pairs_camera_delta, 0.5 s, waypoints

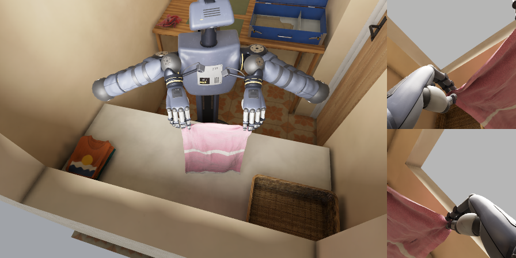R -27 -16 818, 12 85 51, 13 50 -86, 0, tips 14 45 125, 24 56 127, 4 47 125, -13 47 122, -28 49 109. L 194 -12 836, 1 86 51, 12 -51 85, 3, tips 14 -43 122, 20 -60 125, 4 -61 126, -13 -55 122, -28 -56 109. Base. Camera 1110, -6 -56 -82

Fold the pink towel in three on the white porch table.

R: position x=+0 y=-1 z=+0 thumb thumb_x=+6 thumb_y=+37 thumb_z=-19 index index_x=-5 index_y=-26 index_z=-12 middle middle_x=+1 middle_y=-9 middle_z=-5 ring ring_x=+0 ring_y=+0 ring_z=+0 | L: position x=+0 y=-1 z=+0 rotation rx=-0.1 ry=+0.0 rz=+0.0 grip=-3 thumb thumb_x=+3 thumb_y=-9 thumb_z=-3 index index_x=+0 index_y=+9 index_z=-3 middle middle_x=+0 middle_y=+6 middle_z=-3 ring ring_x=+0 ring_y=+0 ring_z=+0 little little_x=+0 little_y=+0 little_z=+0 | base forward=+0 left=+0 turn_left=-14.0
